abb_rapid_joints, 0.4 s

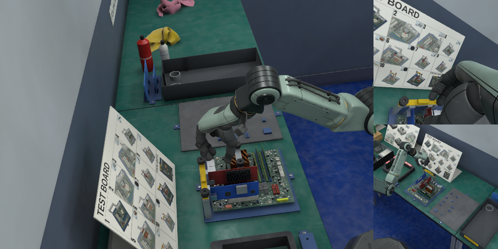R joints -26 24 102 -27 -99 38, 650 194 200, 0 0 -100, 93 -38 -1, 30, tips 19 32 149, 31 80 150, 8 81 150, -14 48 80. Torso joints 709. Base. Camera 490 1070 991, 20 -77 -61, -98 -16 -12
MoveAbsJ [-26.1,24.4,101.6,-26.7,-98.6,37.7], vmax, fine, tool0;
g_MoveTo 29.6;
Set_thumb [19.0,31.6,149.1];
Set_index [30.7,80.1,150.2];
Set_middle [8.4,80.6,150.0];
Set_ring [-13.7,48.4,79.7];
Set_torso [708.5];
Set_base [0.0,0.0,0.0];

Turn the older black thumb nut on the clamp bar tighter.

Stop;
